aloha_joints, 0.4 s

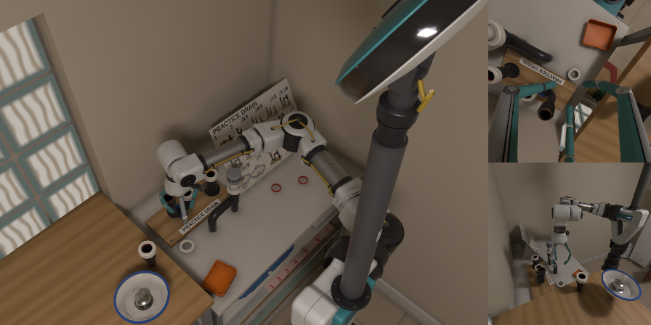R joints 100 21 -93 95 96 -89 -16, 607 3 201, 0 0 -100, 0 100 0, 62, tips 0 -37 199, 32 18 200, -32 18 200. Torso joints 312. Base. Camera -142 495 1522, 44 -46 -77, -72 -69 0
[1.751, 0.363, -1.630, 1.657, 1.668, -1.545, -0.278, 0.35, 0.000, -0.037, 0.199, 0.032, 0.018, 0.200, -0.032, 0.018, 0.200, 0.312, 0.000, 0.000, 0.000]

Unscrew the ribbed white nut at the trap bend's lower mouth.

[1.753, 0.390, -1.657, 1.437, 1.671, -1.545, -0.183, 0.35, 0.000, -0.038, 0.199, 0.032, 0.018, 0.199, -0.032, 0.018, 0.200, 0.310, 0.000, 0.000, 0.000]
